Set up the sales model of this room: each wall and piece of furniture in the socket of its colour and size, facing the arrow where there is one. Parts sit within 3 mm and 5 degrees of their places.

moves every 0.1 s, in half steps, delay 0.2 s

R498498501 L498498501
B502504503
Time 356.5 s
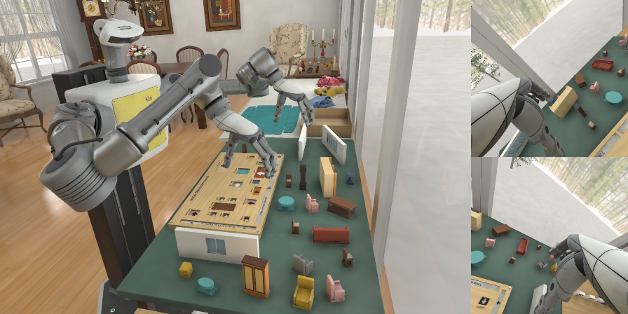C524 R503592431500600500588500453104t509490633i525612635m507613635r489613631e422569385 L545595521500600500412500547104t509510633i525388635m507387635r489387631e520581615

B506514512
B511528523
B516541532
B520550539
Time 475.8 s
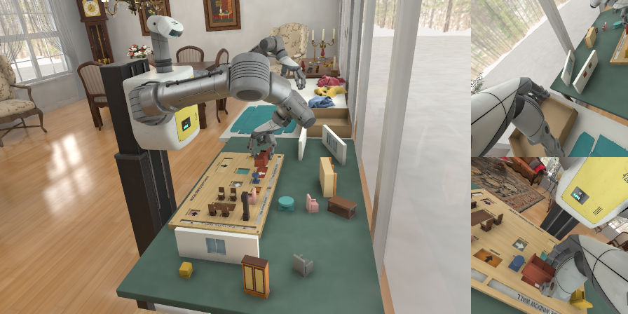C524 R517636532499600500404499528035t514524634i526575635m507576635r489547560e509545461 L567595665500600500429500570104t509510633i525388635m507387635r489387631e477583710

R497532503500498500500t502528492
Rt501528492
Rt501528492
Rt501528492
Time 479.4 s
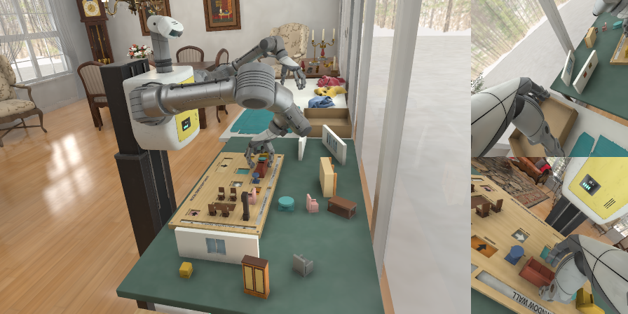C524 R516637533501600501404500527049t513518634i526583635m507583635r489544569e509546461 L567595665500600500429500570104t509510633i525388635m506387635r489387631e477583710

R511478396500478500500r500500501
R514494374498474501500
R515502363498472501500e463492449
R516504360498470501500e465492457
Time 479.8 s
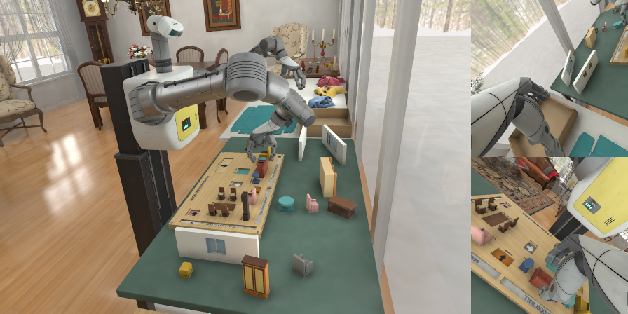C524 R518629516501600502401501514049t513518634i526583635m507583635r489544571e502542450 L567595665500600500429500570104t509510633i525388635m506387635r489387631e477583710

R515502363496470501500
R515502363496470501500
R516504360498470501500
R514504361498472501500
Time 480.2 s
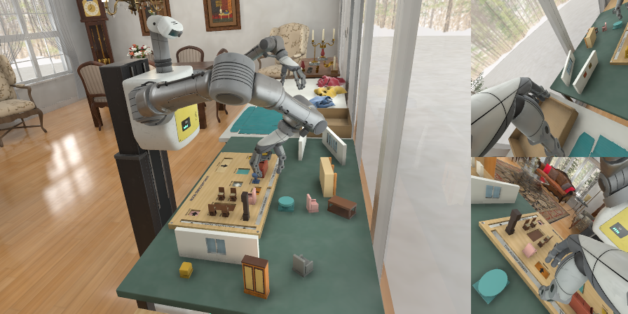C524 R522629487500600502400500493049t513518634i526583635m507583635r489544571e493540440 L567595665500600500429500570104t509510633i525388635m507387635r489387631e477583710

R514504361496472499500e471496474
R516506360496470499500e472494478
R517504362497470499500
R515504363497470499500
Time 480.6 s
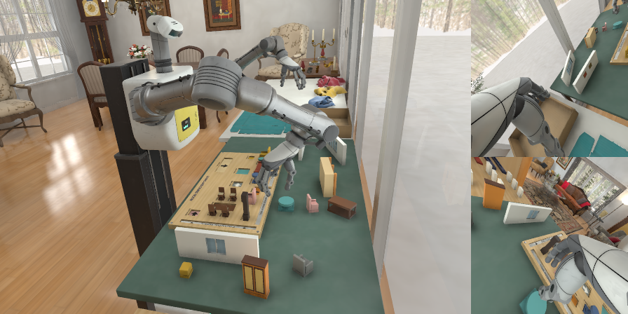C524 R526630458500600502404500472049t513518634i526583635m507583635r489544571e485540432 L567595665500600500429500570104t509510633i525388635m507387635r489387631e477583710

R514506361496470499500
R514506361496470499500
R513508365497472499500
R514512374497474499500e493512492
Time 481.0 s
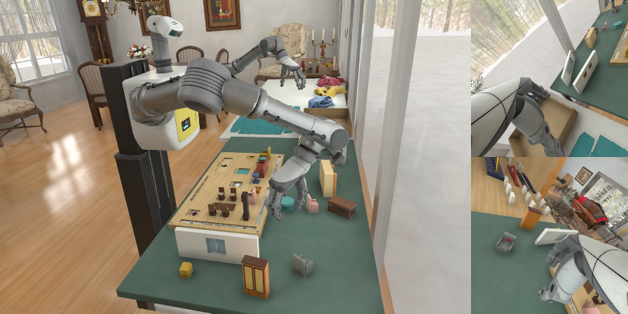C524 R530632426499600501413500450049t513518634i526583635m507583635r489544571e479541427 L567595665500600500429500570104t509510633i525388635m507387635r489387631e477583710

R510518402497478499500
R506522439497486499500
R500518468497492499500
hold
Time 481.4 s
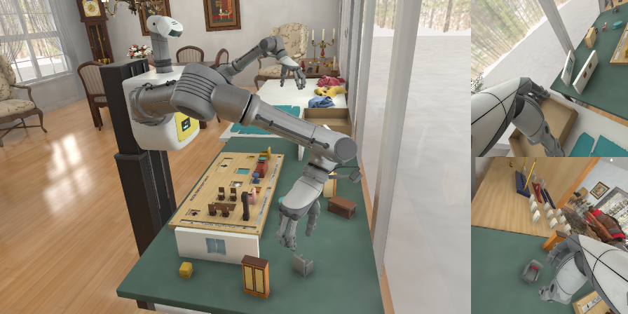C524 R533635405499600502422500438049t513518634i526583635m507583635r489544571e477544425 L567595665500600500429500570104t509510633i525388635m507387635r489387631e477583710

hold
R500498500497500499500
hold
R497500499
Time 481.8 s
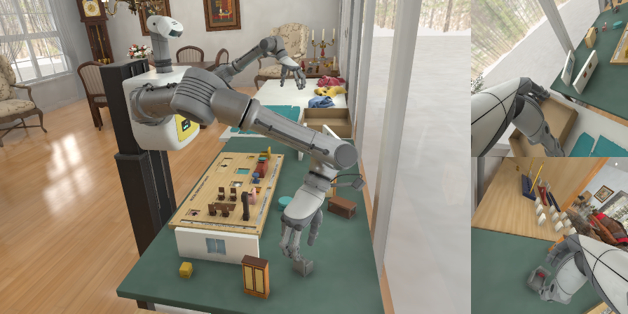C524 R533636404500600500423500437049t513518634i526583635m507583635r489544571e477545425 L567595665500600500429500570104t509510633i525388635m507387635r489387631e477583710

R497508499
R497520499
R497534499
R497546499
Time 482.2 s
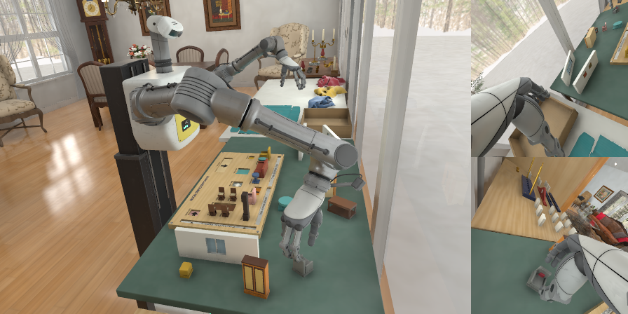C524 R533637404500600500423500437049t513518634i526583635m507583635r489544571e478546425 L567595665500600500429500570104t509510633i525388635m506387635r489387631e477583710

R497544499
R497534499499500498500
R497518499
R498506501
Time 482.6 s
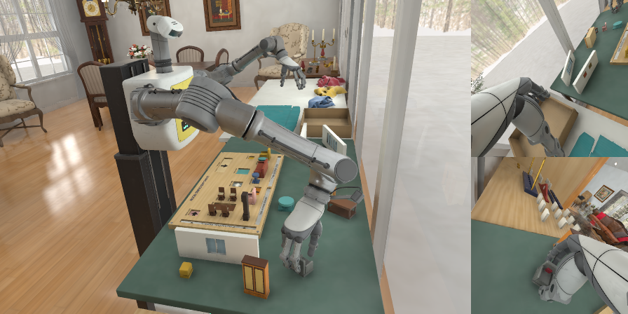C524 R533646404500600500423500437049t513518634i526583635m507583635r489544571e480551426 L567595665500600500429500570104t509510633i525388635m507387635r489387631e477583710

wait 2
Ri500499500m500499500
Rt501504501i500496500m500496500
Ri500495500m500495500
Rt501504500i500495500m500495500
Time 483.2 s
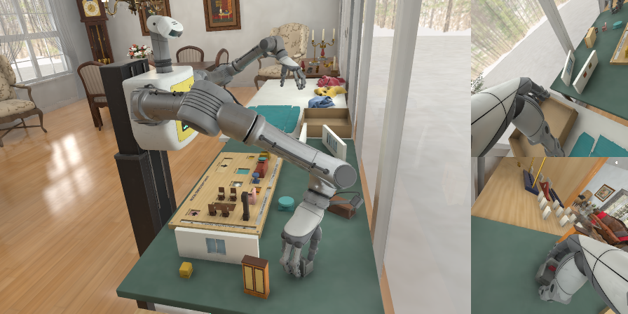C524 R533648404500600500423500437048t513518634i526583635m507582635r489544571e480552426 L567595665500600500429500570104t509510633i525388635m507387635r489387631e477583710

Rt501505500i500495500m500495500
Rt501505500i500495500m500495500
Ri500495500m500495500
Rt500499500i500498500m500499500
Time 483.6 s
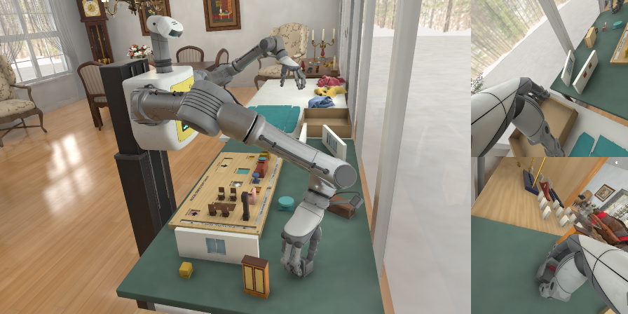C524 R533648404500600500423500437035t514525634i526575635m507575636r489544571e480552426 L567595665500600500429500570104t509510633i525388635m506387635r489387631e477583710

Rt501509498i499497499m500496498r500500499
Rt502520495i499492498m500492497r500500497
R497498499t503530491i498487496m500487495
R498486501t503528491r500500497
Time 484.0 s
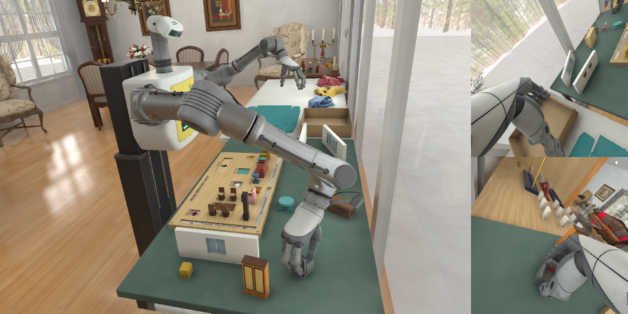C524 R533648404500600500423500437033t514525634i526574635m507574635r489544571e480552426 L567595665500600500429500570104t509510633i525388635m507387635r489387631e477583710

R497470505t502528491i498485496m499486495r500500497
R488452529500496500500t502528491r500500497
R475438559500490500500t502527491r500500497
R465434587500484500500t502528491r500501497
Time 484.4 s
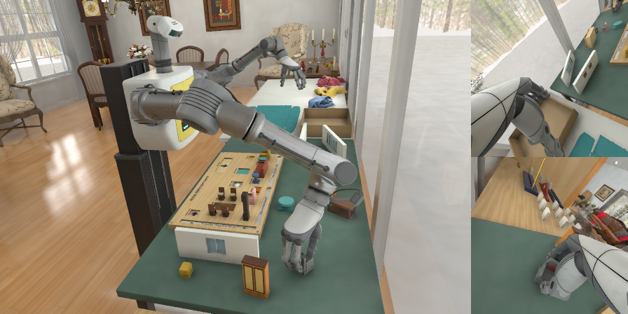C524 R532643406500600500423500436030t515527634i525574635m507573635r489544566e478548425 L567595665500600500429500570104t509510633i525388635m506387635r489387631e477583710

R457440608500482500500t502528491r500501497e479440507
R454446618501482502500t502528491r500501497
R455446622501480502500t502528491
R453446622501480504500t502528491r500501498
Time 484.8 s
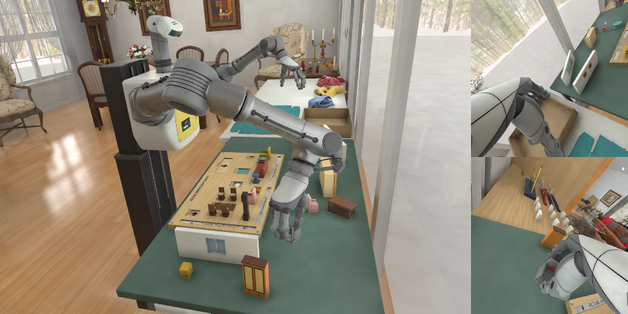C524 R524630428501600499432500427030t515527634i525574635m507573635r489545562e472535426 L567595665500600500429500570104t509510633i525388635m507387635r489387631e477583710

R453448620503480503500t502528491
R455454613503482501500t502528491r500502499
R458464604501484502500t502528491e525468532
R458488606501482502500t502528491e543480543
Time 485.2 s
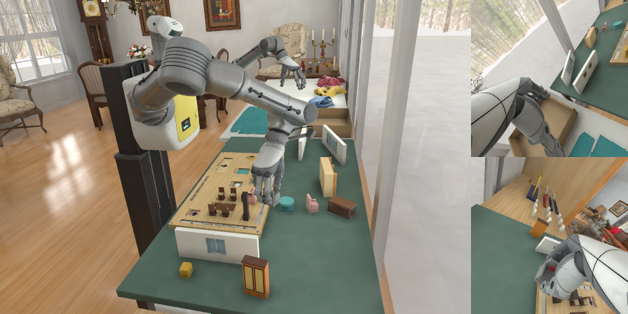C524 R515619453501600499444500417030t515527634i525574635m507573635r489546560e472527429 L567595665500600500429500570104t509510633i525388635m506387635r489387631e477583710

R456516613501482502500t502528491e563496551
R454536618501482504500t502528491e581512562
R453542622503480503500t502528491e593518579
R451548623503480501500t502528491
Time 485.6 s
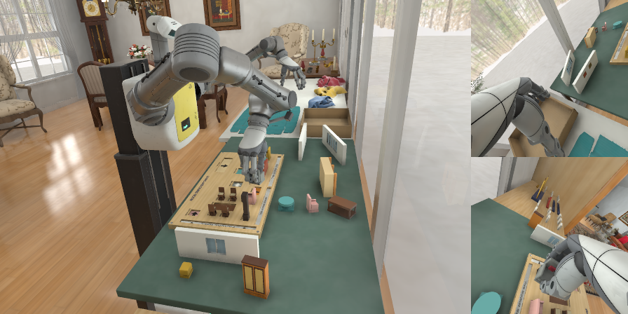C524 R507620473501600498453499412030t515527634i525574635m507573635r489547560e484524440 L567595665500600500429500570104t509510633i525388635m506387635r489387631e477583710

R453550622503480501500t501528491
R455558613503480501500t501528491
R459564601503484501500t501528491
R470560571503488501500t501528491i499486496
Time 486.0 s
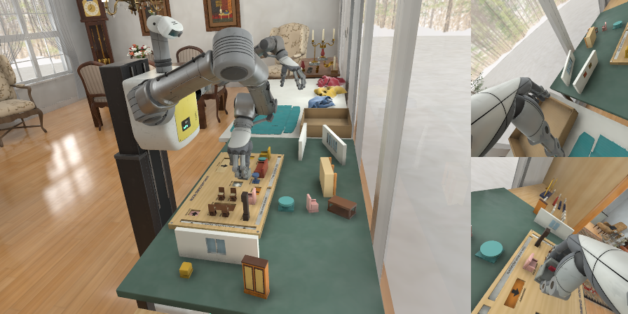C524 R497632502501600498469498405030t515527634i525574635m507573635r489547560e505532463 L567595665500600500429500570104t509510633i525388635m506387635r489387631e477583710

R483550537t501528491
R491532511t501528491
Rt501528491
Rt501528491
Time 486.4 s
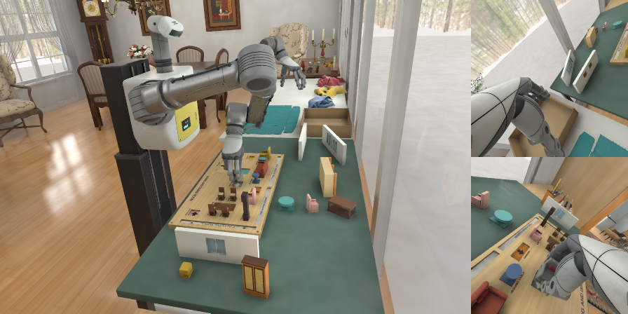C524 R493642512500600498474498403030t515527634i526573635m507573635r489547560e514542475 L567595665500600500429500570104t509510633i525388635m507387635r489387631e477583710

Rt501528491
Rt501528491
R498502501t501528491
R496504501501500497500t501527491
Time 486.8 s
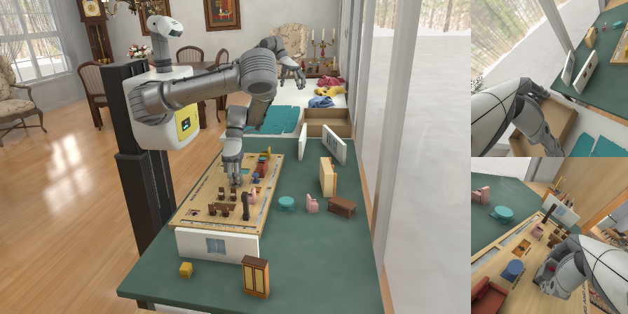C524 R493642512500600499474499403030t515527634i526573635m507573635r489547560e514543475 L567595665500600500429500570104t509510633i525388635m507387635r489387631e477583710

R496508501t501527491e503500510
R497508499t501528491
R499508498t501527491
R497510499t501527491
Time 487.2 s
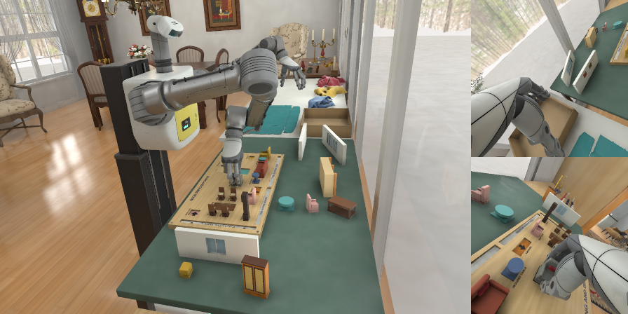C524 R493644512501600499474499403030t515527634i526573635m507573635r489547560e514543476 L567595665500600500429500570104t509510633i525388635m507387635r489387631e477583710

R497508499t501527491
Rt501527491
Rt501528491
Rt501527491
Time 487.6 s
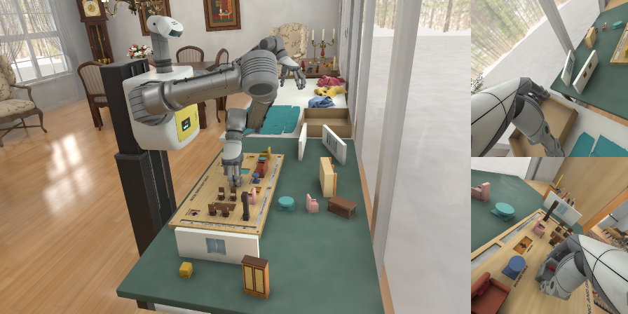C524 R493645512501600499474499403031t515527634i526574635m507574635r489547560e514544476 L567595665500600500429500570104t509510633i525388635m506387635r489387631e477583710

Rt501525493i498487497m500488496
Rt500511498i499494499m500494499
Rt500499500i500501500m499500500
Rm499500500
Ri500501500m500501500
R498500501t500500499i500501500
Rt500499500i500502500m500502500
Rt499495500i500505500m500506500r500499502
Rm500506500r500498505
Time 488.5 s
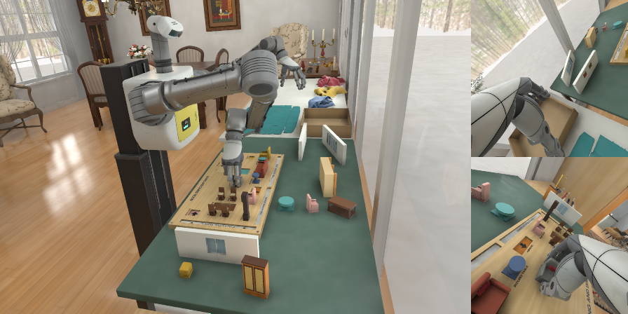C524 R493645512501600499474499403035t514525634i526576636m507576636r489547560e514544476 L567595665500600500429500570104t509510633i525388635m506387635r489387631e477583710

R497488499t500497500m500506500r500499506
R497470499r500499506
R499446496m501500500r500499505
R498426492m500498500r500498504
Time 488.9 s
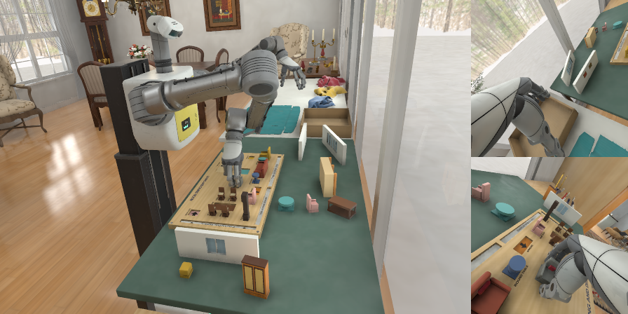C524 R493643512501600499474500403045t514521634i526581636m507583635r489545566e514542476 L567595665500600500429500570104t509510633i525388635m507387635r489387631e477583710

R500424468r500499503
R503436436500502500500
R507450403500504500500
R508460382500504500500e408460383
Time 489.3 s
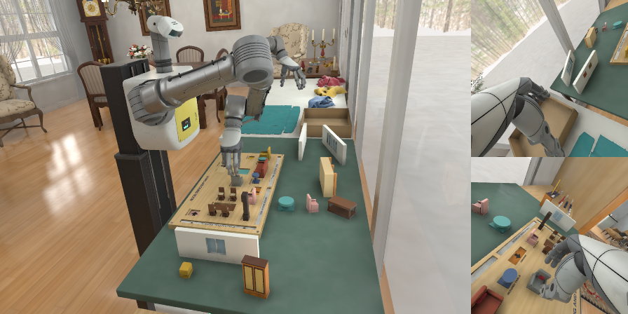C524 R493629508501600499474500403044t514520634i526581636m507581635r489544571e505530465 L567595665500600500429500570104t509510633i525388635m506387635r489387631e477583710

R507464372500504500500e393466383
R507466372498506501500e385476392
R509470371498506501500e381488404
R510476369498504501500e380498415
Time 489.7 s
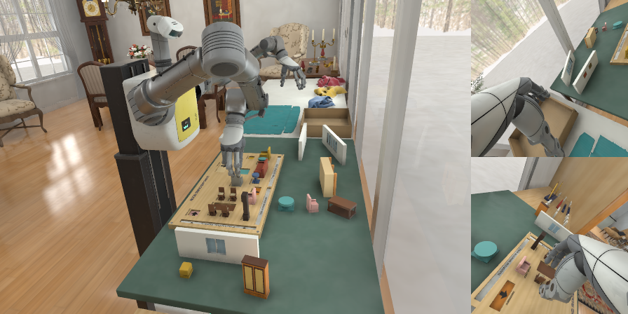C524 R495621483501600501471501404044t514520634i526581636m507581635r489544571e482522439 L567595665500600500429500570104t509510633i525388635m506387635r489387631e477583710

R510486367497504499500e387508429
R509496365497506499500e397516443
R509504365e409520454
R511508364497504499500e424522466
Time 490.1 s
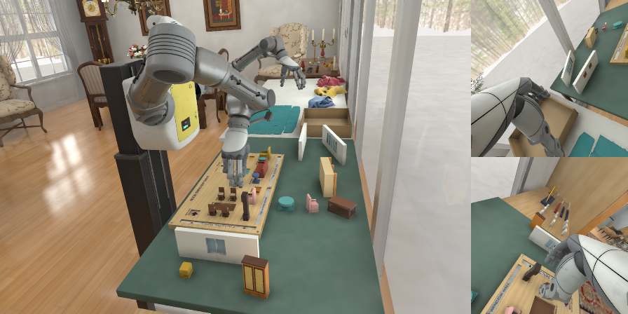C524 R498617455500600501467501405044t514520634i526581636m507581635r489544571e456524423 L567595665500600500429500570104t509510633i525388635m506387635r489387631e477583710

R511510364497506499500
R509508365
R510508367497504499500
R511510366497506499500
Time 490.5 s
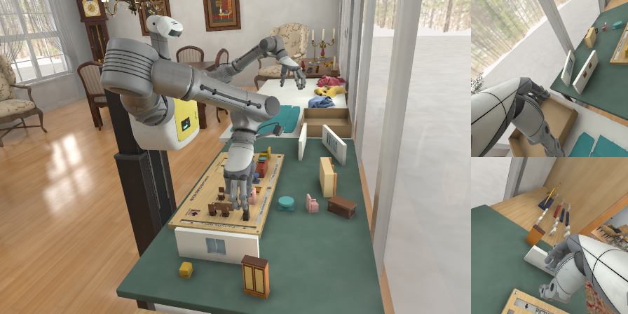C524 R500619424500600501464501407044t514520634i526581636m507581635r489544571e440529416 L567595665500600500429500570104t509510633i525388635m507387635r489387631e477583710

R510514369
R509516379497504499500
R506520408
R504522442496502499500
